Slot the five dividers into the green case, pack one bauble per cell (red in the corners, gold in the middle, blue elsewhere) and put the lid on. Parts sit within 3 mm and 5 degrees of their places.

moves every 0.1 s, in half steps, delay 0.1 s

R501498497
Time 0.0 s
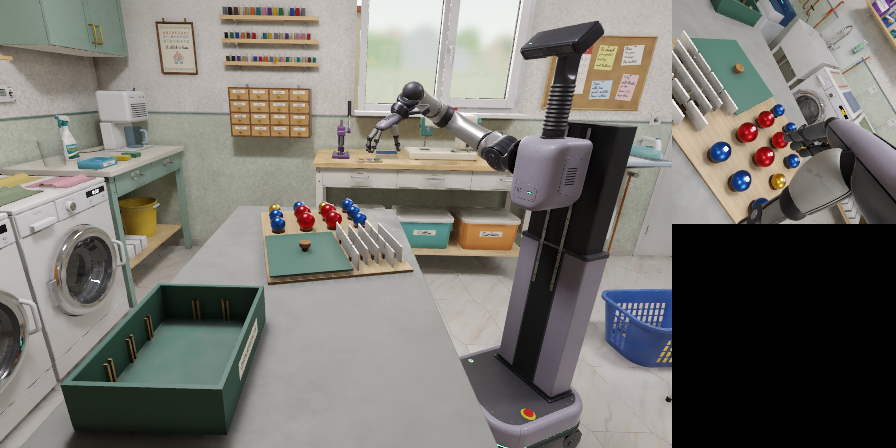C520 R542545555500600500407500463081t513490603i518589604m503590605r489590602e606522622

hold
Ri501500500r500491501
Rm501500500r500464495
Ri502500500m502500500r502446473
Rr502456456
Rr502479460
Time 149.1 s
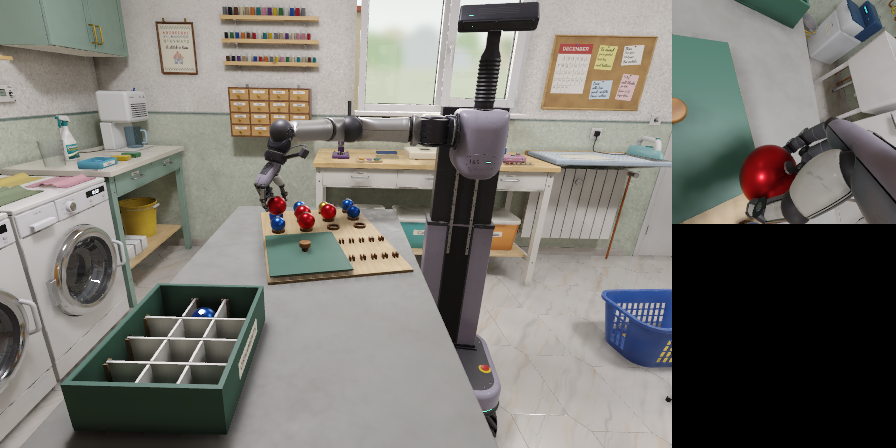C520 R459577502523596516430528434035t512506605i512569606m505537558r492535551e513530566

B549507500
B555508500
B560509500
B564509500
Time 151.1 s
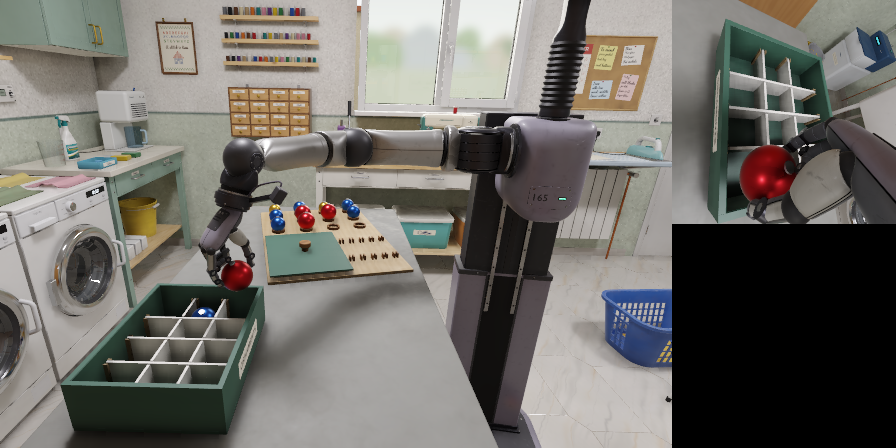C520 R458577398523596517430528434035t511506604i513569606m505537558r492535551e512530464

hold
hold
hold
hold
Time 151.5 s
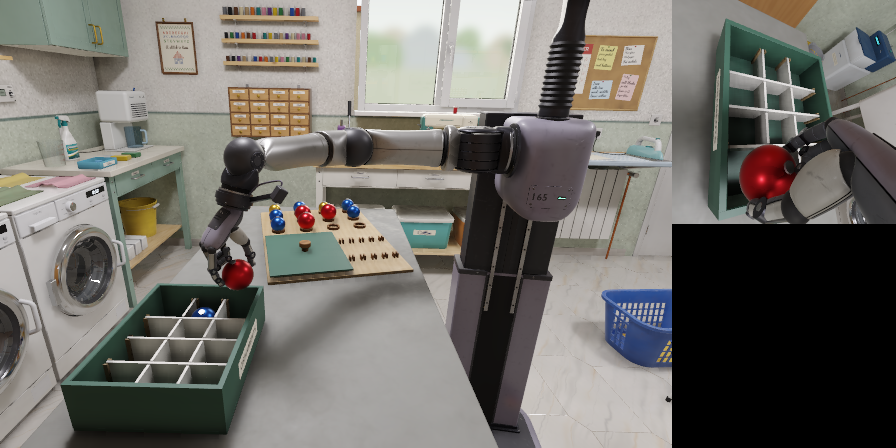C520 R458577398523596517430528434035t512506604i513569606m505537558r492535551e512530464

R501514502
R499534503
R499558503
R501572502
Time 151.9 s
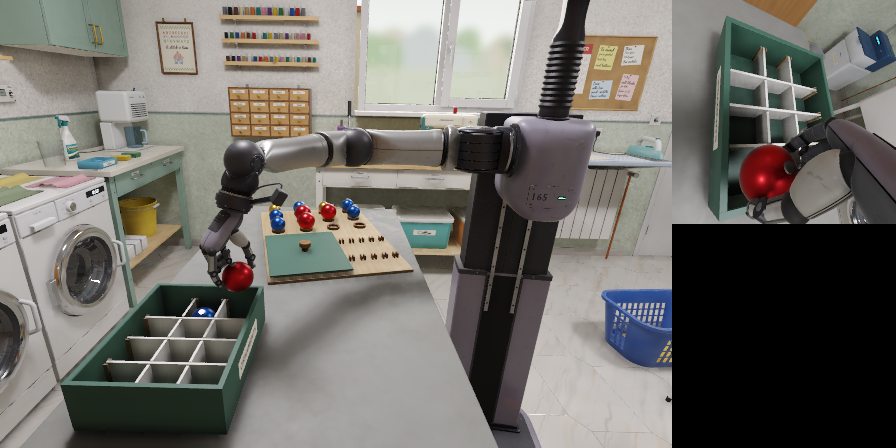C520 R457579398523596516430528434035t512506604i513569606m505537558r492535551e512531463

R501572502
R503562501
R503546501
R503534501t501503500i500497500
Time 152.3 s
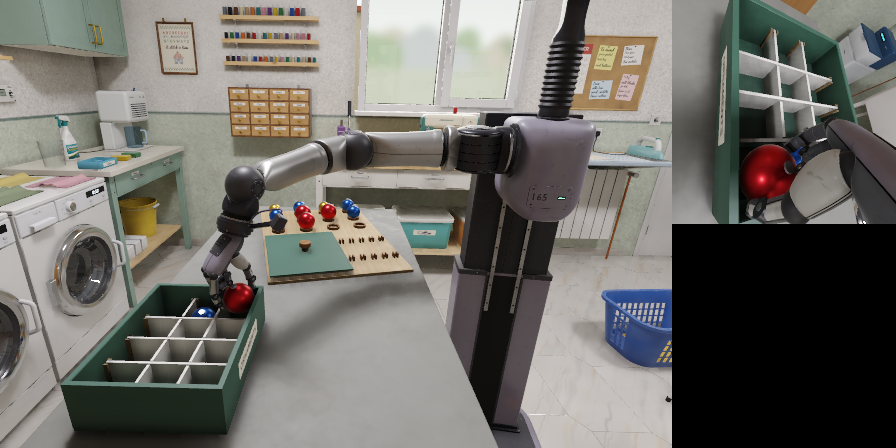C520 R457591398523596517430528434035t512506604i513569606m505537558r492535551e512532462

R503520501t500501500i500499500
Rt500499500i500501500
Rt500498500i500502500
Rt500498500i500503500
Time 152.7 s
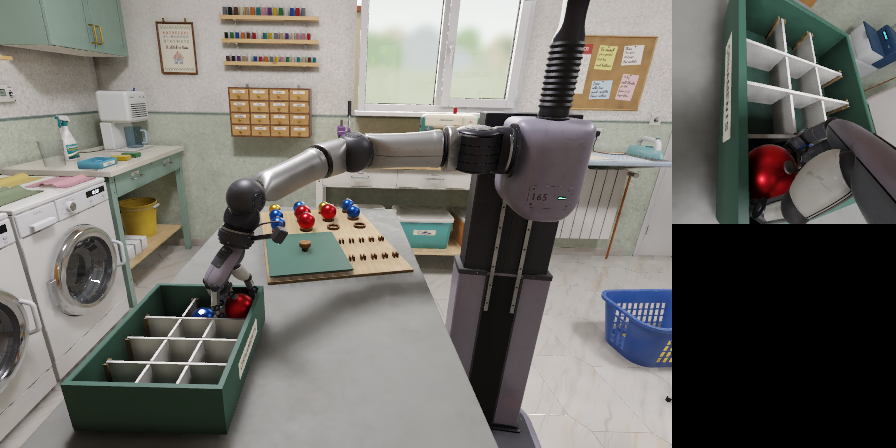C520 R457595398523596517430528434036t512505604i513570606m505537558r492535551e512533462

hold
hold
Rt499498500
Ri500503500
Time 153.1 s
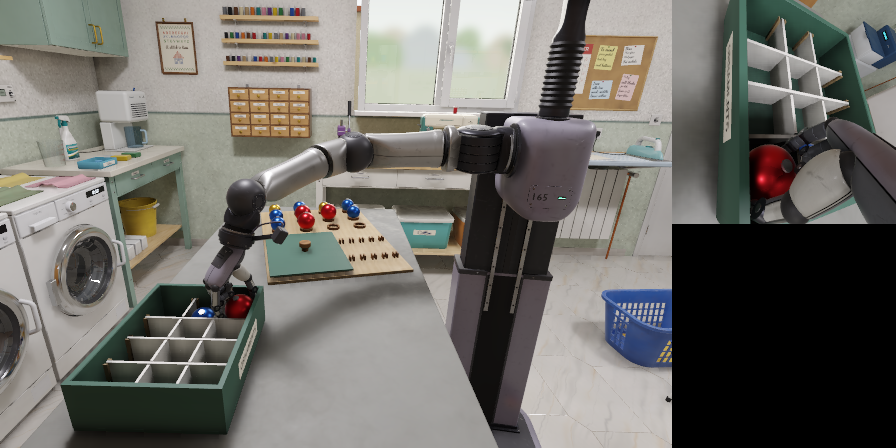C520 R457595398523596516430528434037t513504605i513571606m505537558r492535551e512533462

hold
Rt499497500
hold
Ri499503499
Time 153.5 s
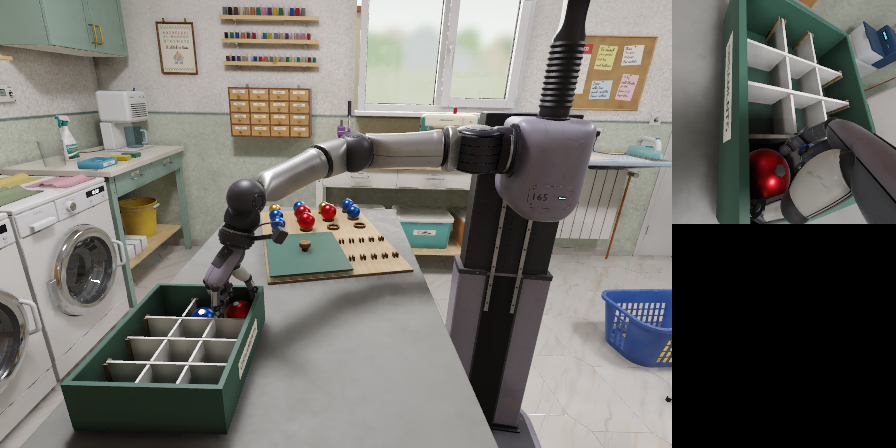C520 R457595398523596516430528434037t513504605i513571606m505537558r492535551e512533462

Rt498497499
Rt498496499i499504499
hold
R501492502
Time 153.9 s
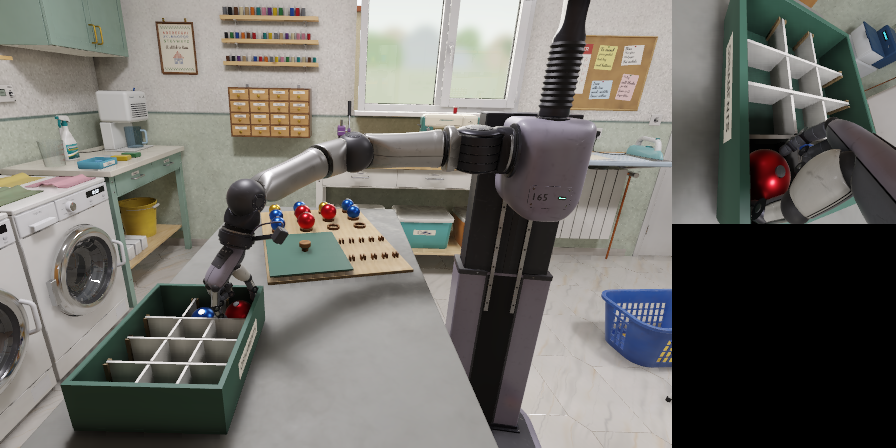C520 R457595398523596517430528434037t512504604i513571605m505537558r492535551e512533462

R501482502i499505500
R503472501
R503464501i500502500
R503452503i501499500
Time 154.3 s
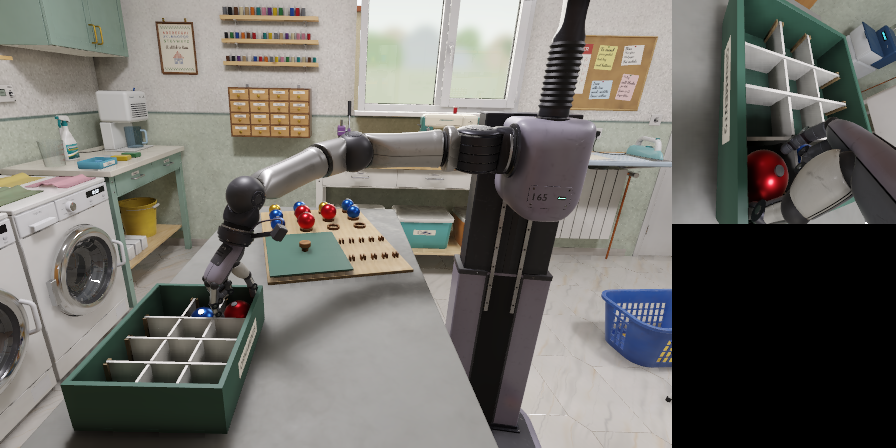C520 R457593398523596516430528434040t512503604i512575605m505537558r492535551e512533462

R503436503t499495500
R508428516499506503500t499497500i501500500
R517432534498516505500t501502500i500501500m500500502r500499502
R526450557499526509500m500500503r500499503
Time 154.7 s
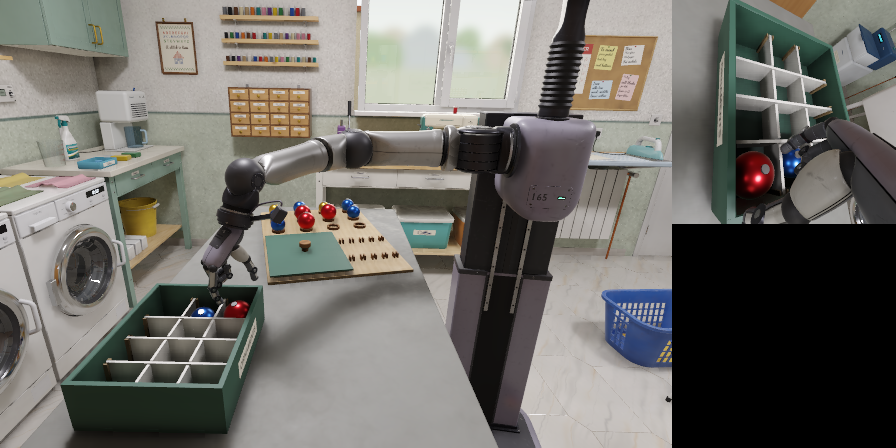C520 R457585399523596516429528435044t511499604i513574605m505537558r492535551e512531464

R531472576498536511500m500500504r500499503
R535490587499542513500t501502500r500500502
R538500590497544514500e527498610
R539504592497544514500r500500501e531494604
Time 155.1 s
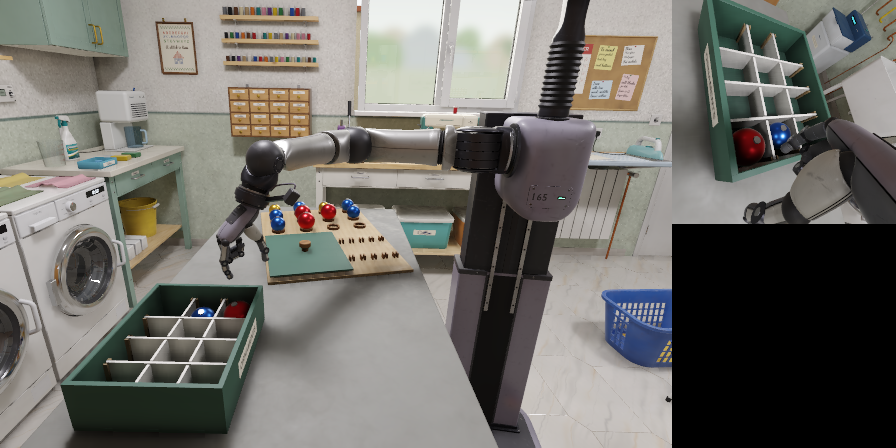C520 R461579410519597511418522448041t512502604i513575605m505537562r492534554e514531480

R542506593497546514500e538490595
R540506594499546513500
R540506594499546513500
R539506592499546513500
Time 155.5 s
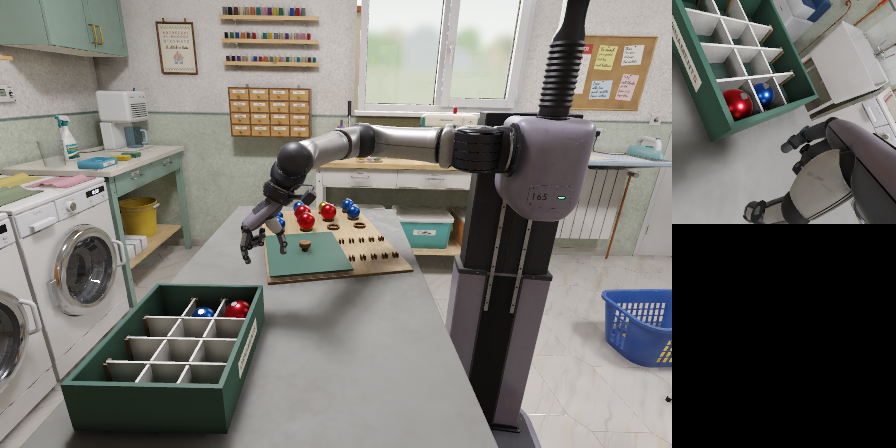C520 R467580425513599506406514471041t513503604i513575605m505537562r492534555e520530496

R539508592497546514500
R538508590497544514500
R538508588499542513500
R535506575498538511500
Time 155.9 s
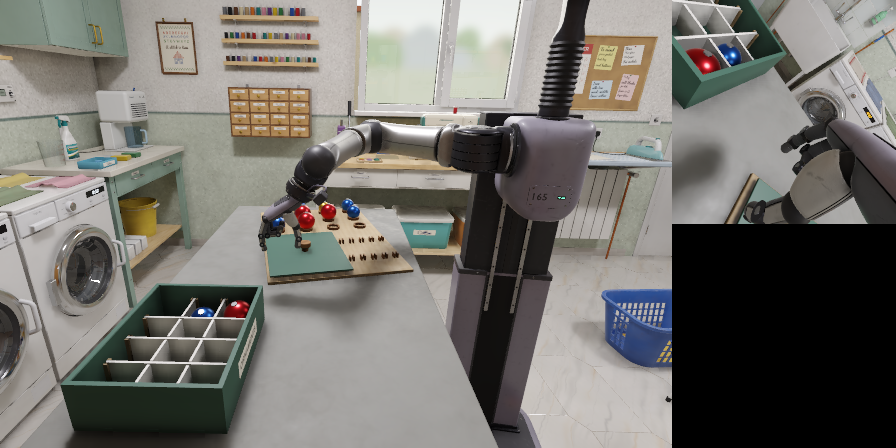C520 R473581440506600501400506495041t513503604i513575605m505537562r492534555e527529508

R526504558499530509500
R519502538500520506500
R510502520
hold
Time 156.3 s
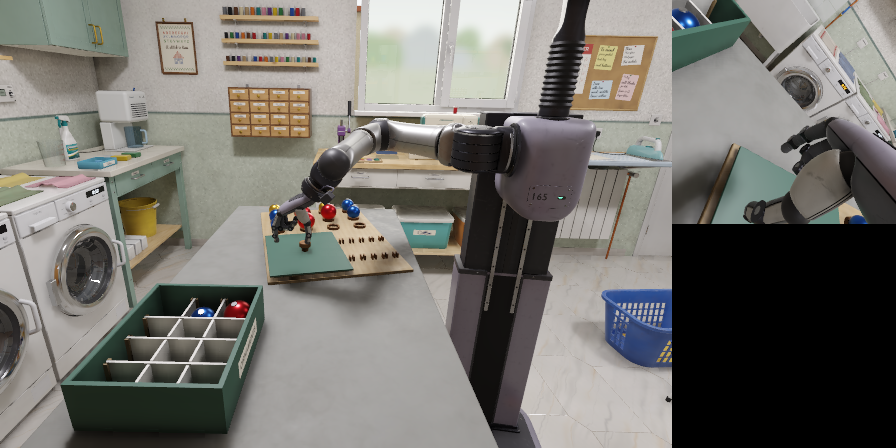C520 R477582451500600500401500514041t513503604i513575605m505537562r492534555e534529515

hold
hold
hold
B497500500
B489498500
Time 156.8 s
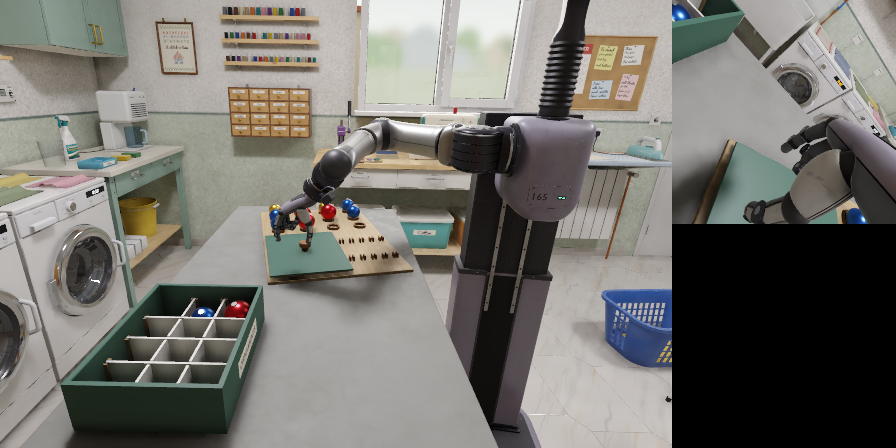C520 R477583452500600500401500515041t513503604i513575605m505537562r492534555e534528516

B478497500
R502498506 B467495500
B457494500
B449493500
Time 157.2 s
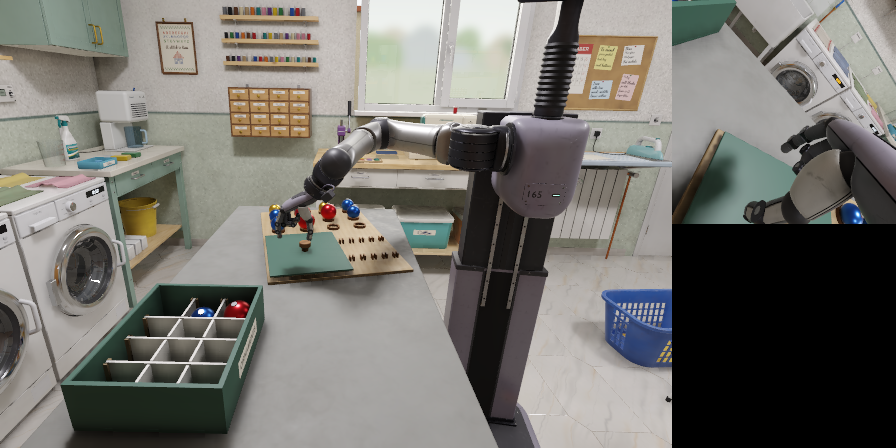C520 R478583460500600501401500515041t513503604i513575605m505537562r492534555e535528525

B443492500
B439491500
B436491501
B436491501
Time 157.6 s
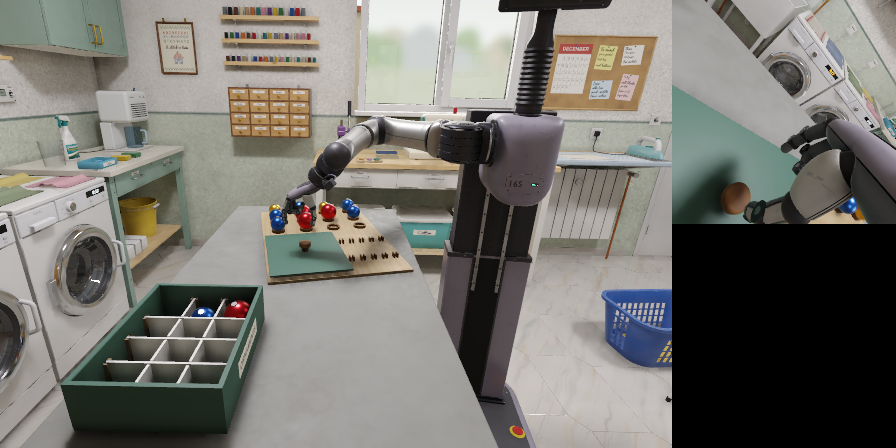C520 R478583485500600500401500515041t513503604i513575605m505537562r492534555e535528550

B437491500
B441492500
B446493500
B453493500
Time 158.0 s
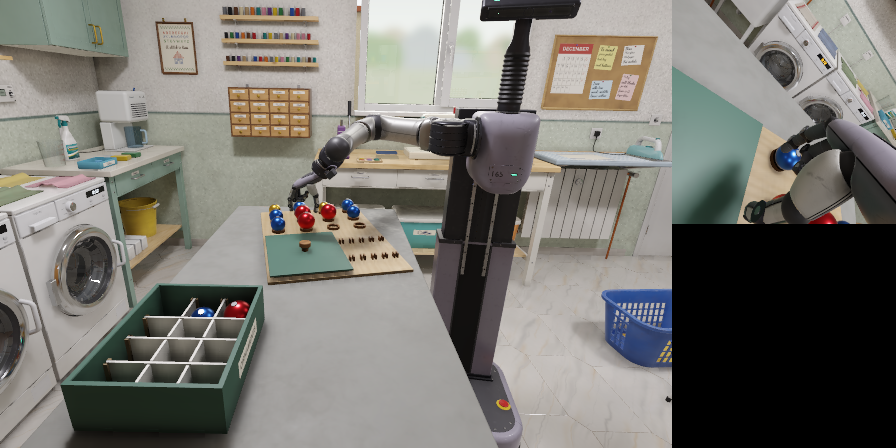C520 R479583514500600500401500515041t513503604i513575605m505537562r492534555e535528578

B462494500
B472496500
B482498500
hold
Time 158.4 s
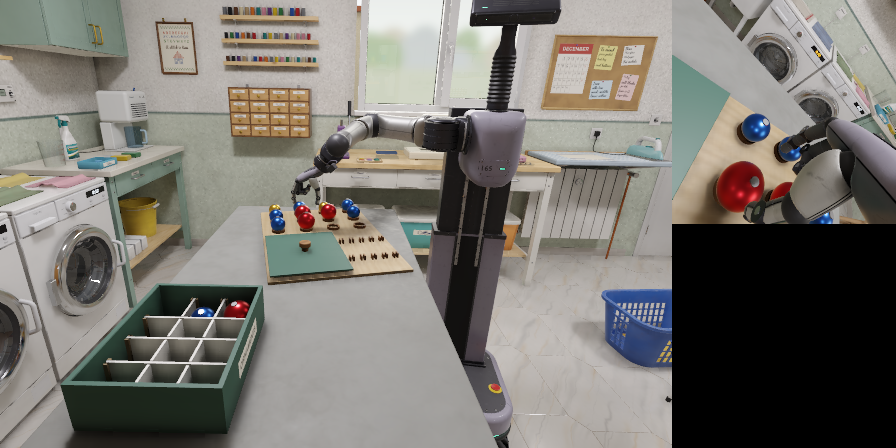C520 R479583531500600500401500515041t513503604i513575605m505537562r492534555e535528595

hold
hold
hold
hold
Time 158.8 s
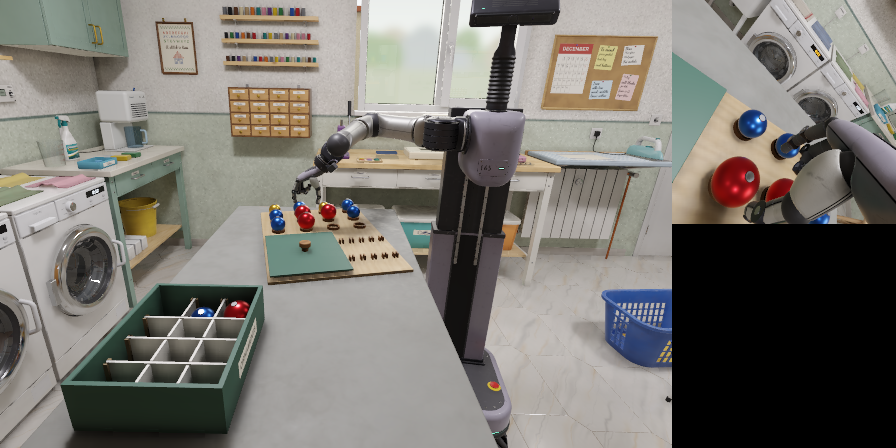C520 R479583532500600500401500515041t513503604i513575605m505537562r492534555e535528597

hold
hold
hold
R502516493
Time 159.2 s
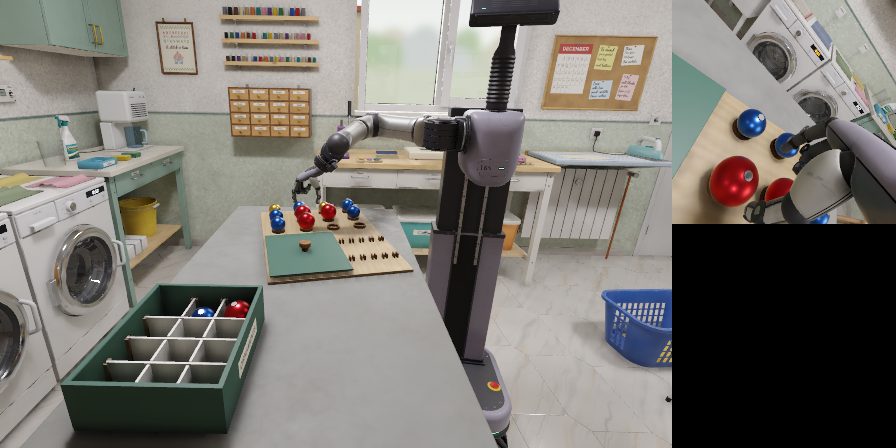C520 R479583533500600500401500515041t513503604i513575605m505537562r492534555e536528597

R503536490
R503556490
R501566491
R502562493
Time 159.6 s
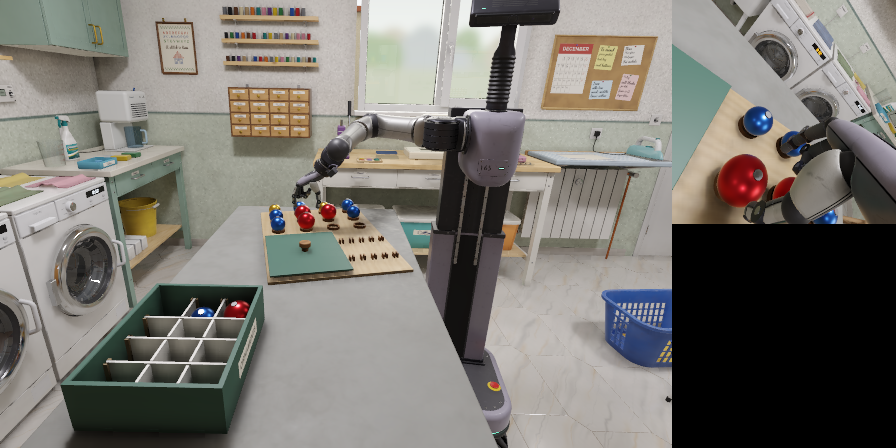C520 R479587532500600500401500515041t513503604i513575605m505537562r492534555e535529596

R502552495
R503532497
R502516499
hold
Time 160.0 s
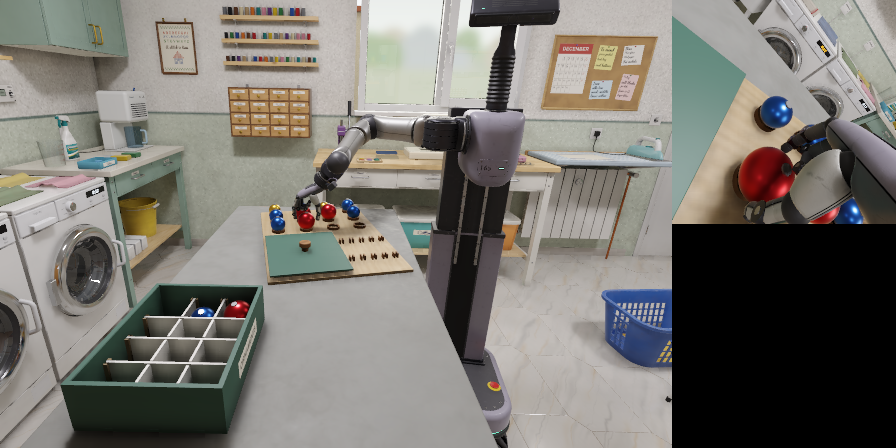C520 R479596531500600500401500515041t513503604i513575605m505537562r492534555e533530594

Rt500505500i500496500
Rt500506500i500495500
Ri500495500
Rt500501500i500499500
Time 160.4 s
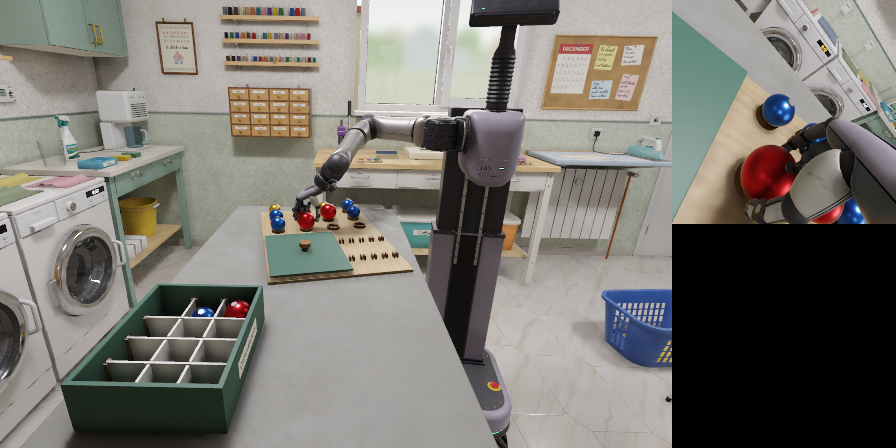C520 R479597531500600500401500515036t513506604i513572605m505537562r492534555e533530594

Rt500504500i500496500r500500499
Ri500495500m500500498r500500498
Rt500505500m500500497
Ri500495500r500500498
Rm500500497r500500498
hold
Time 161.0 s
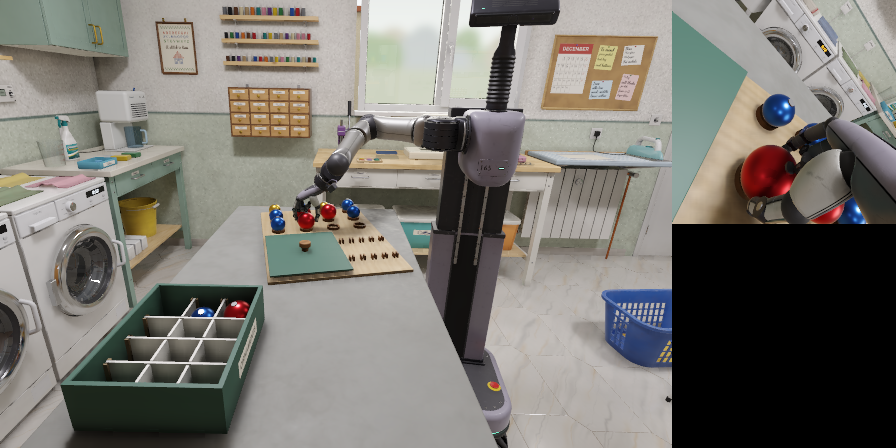C520 R479597531500600500401500515034t513507604i513571605m505537559r492534553e533530594

Ri500495500r500501498
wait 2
R502482499
R502464499
R502436499
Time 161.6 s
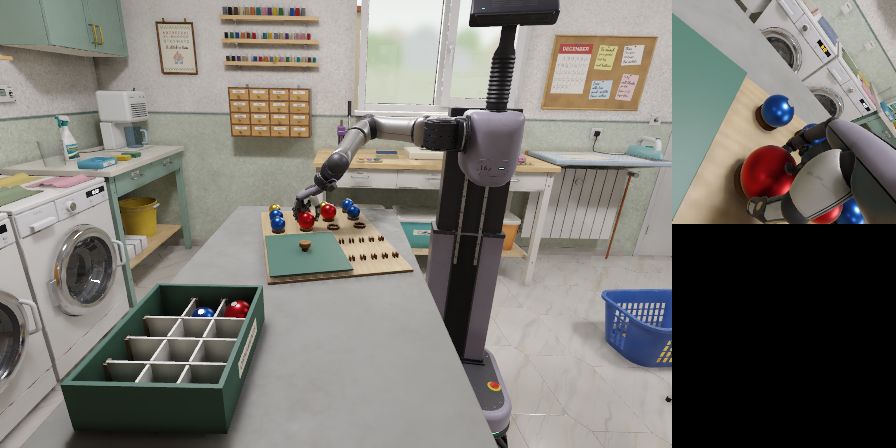C520 R479596531500600500401500515034t513507604i513571605m505537557r492535551e533530594

R498416501500502500500
R481406505500508500500
R457412512501516502500
R426438524503528503500
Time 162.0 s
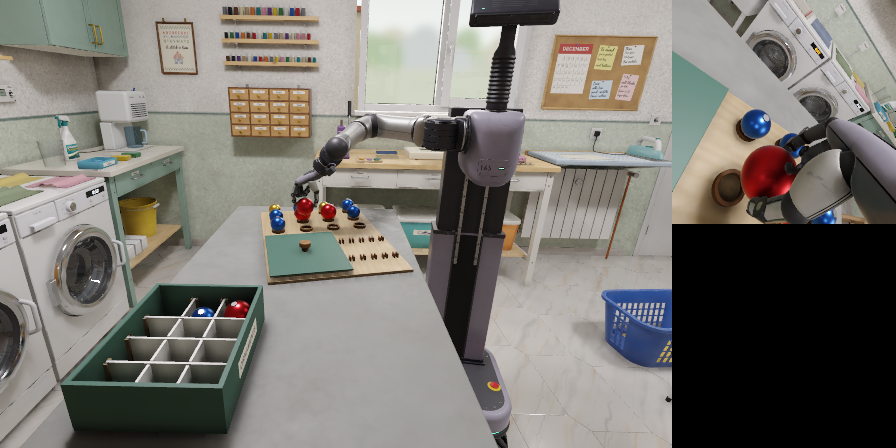C520 R477583532500600500402500518034t513507604i513571605m505537557r492535551e534529596

R401464533504538505500
R386486539505544507500
R378494540505548509500
R376498540504548509500
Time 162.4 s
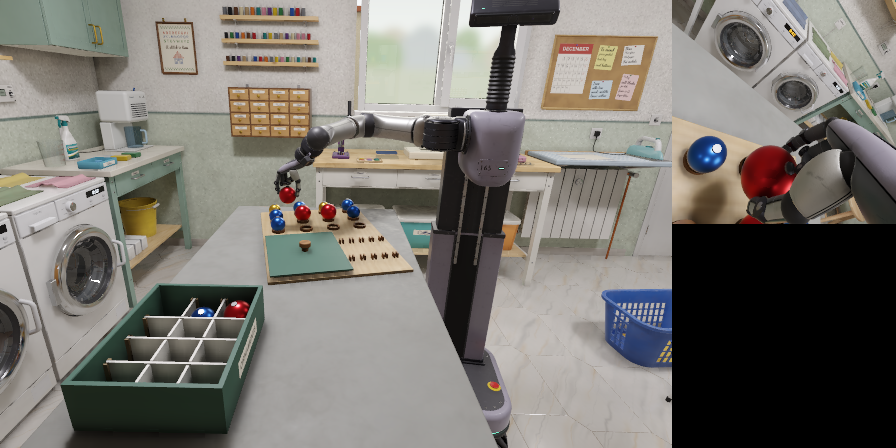C520 R461577537498600502407497537034t513507604i513571605m505537557r492535551e530528591

R377498542504548509500
R379498542504548509500
R384498539505546509500
R405498532505538507500
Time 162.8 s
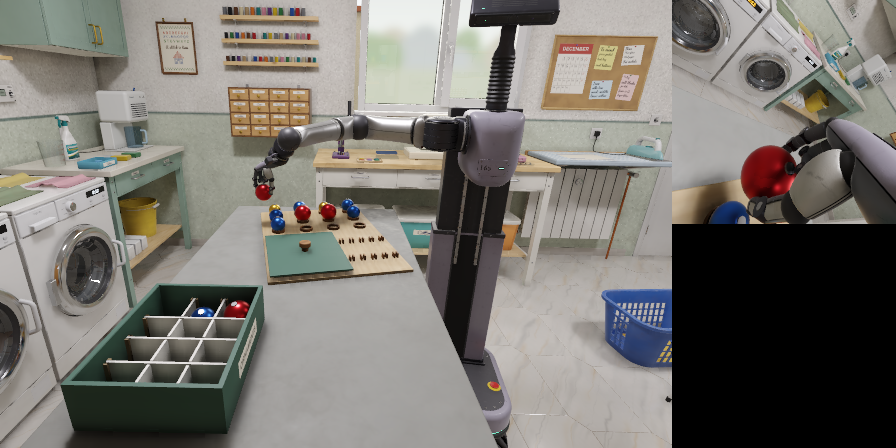C520 R441577544495600505421493560034t513507604i513571605m505537557r492535551e522529579

R428498525505528507500
R457498516502518506500
hold
hold
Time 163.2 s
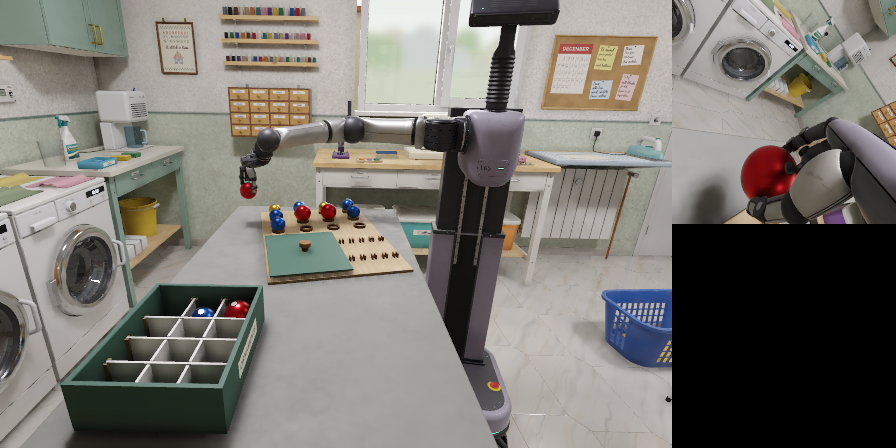C520 R429577548494600507431490572034t513507604i513571605m505537557r492535551e516530565

hold
hold
hold
B502500500
B507501500
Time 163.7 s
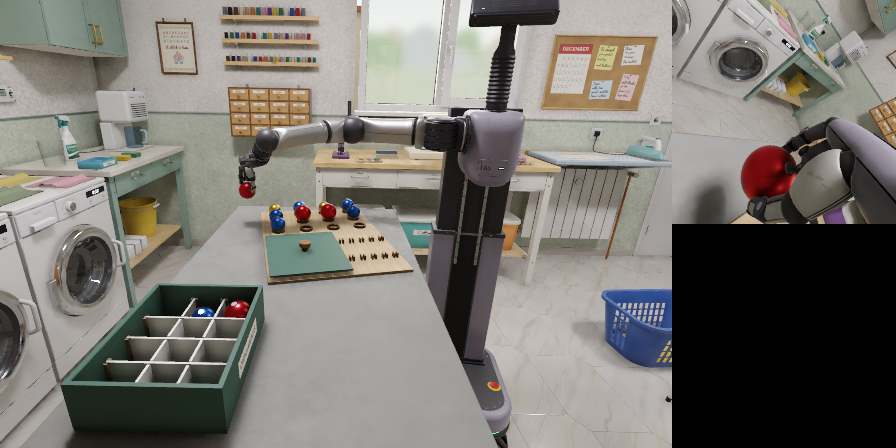C520 R429577548493599508432490573034t513507604i513571605m505537557r492535551e516530564

B514502500
B521503500
B528504500
B535505500
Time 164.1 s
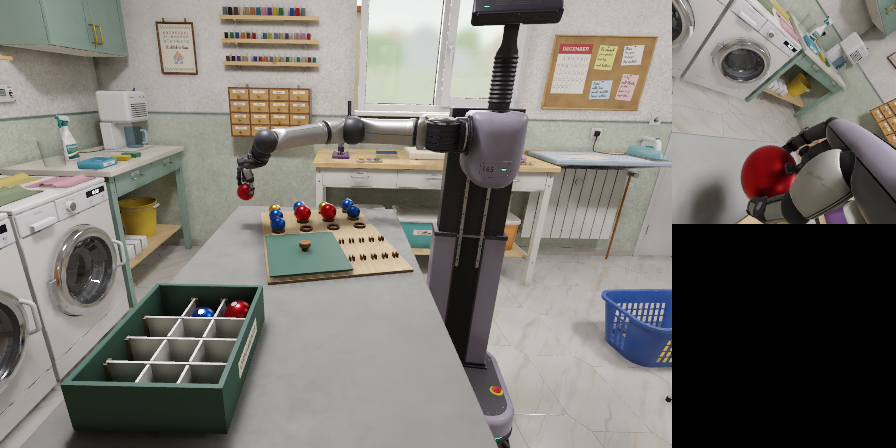C520 R429577542493599507432490573034t513507604i513571605m505537557r492535551e516530558

B541506501
B547506501
B552507500
B557508500
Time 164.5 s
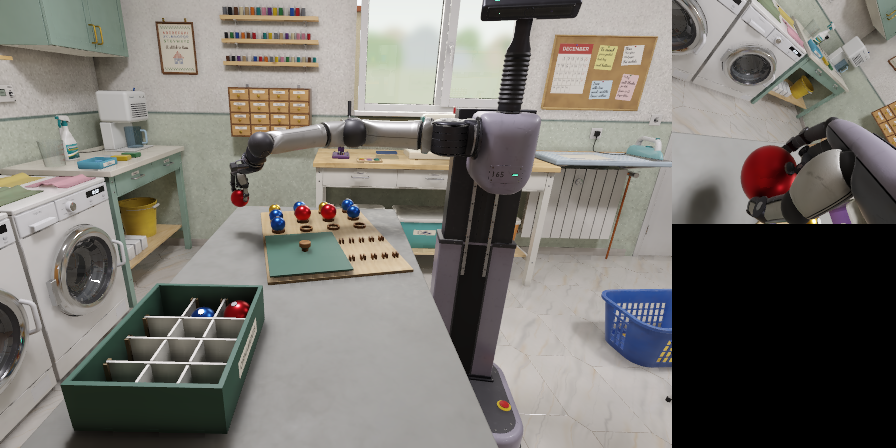C520 R428577522493599507432490572034t513507604i513571605m505537557r492535551e515530540

B561509501
R503496497 B564509501
B566509501
B568509501
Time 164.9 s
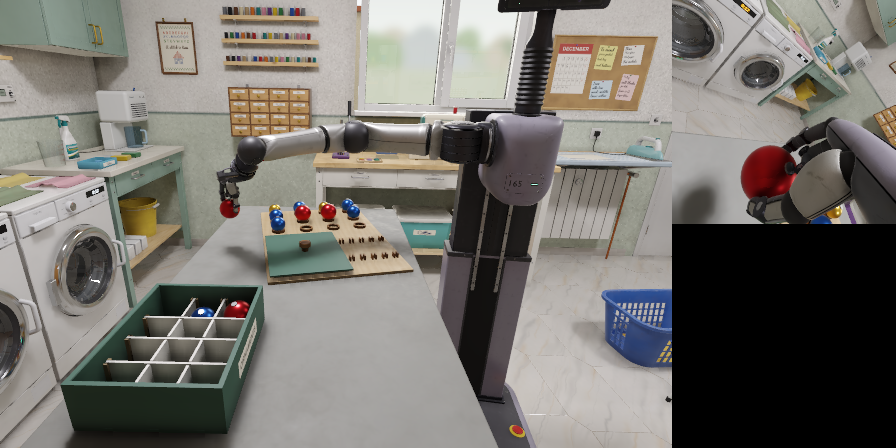C520 R428577494493599508432490572034t513507604i513571605m505537557r492535551e515530513

B570510501
B570510500
B570510500
B568509501
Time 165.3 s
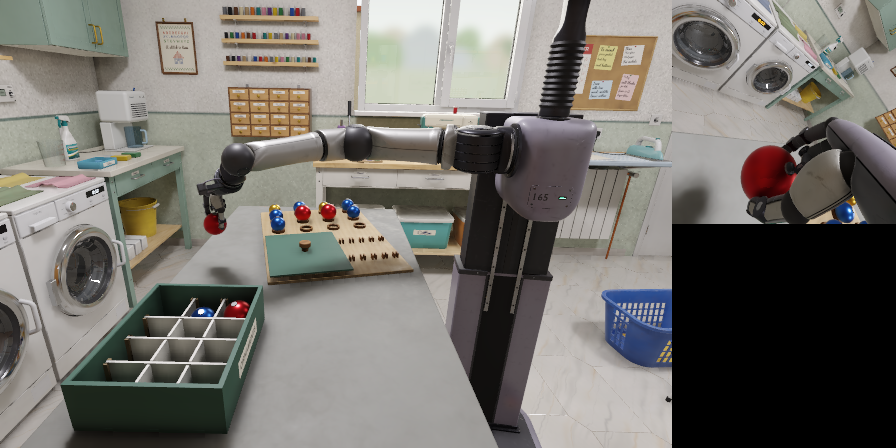C520 R428577462493599508432490572034t513507604i513571605m505537557r492535551e515530482

B566509501
B564509501
B561509501
B556508500
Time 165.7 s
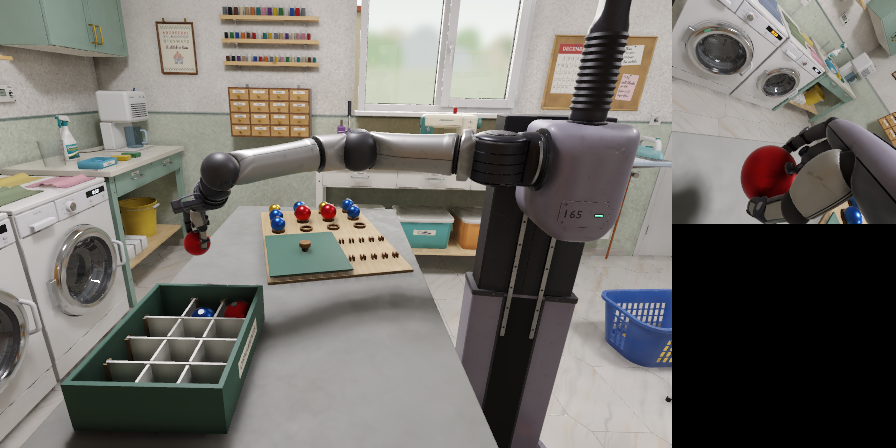C520 R427577432493599508431490572034t513507604i513571605m505537557r492535551e514530452

B552507500
B547506501
B541505501
B534505500
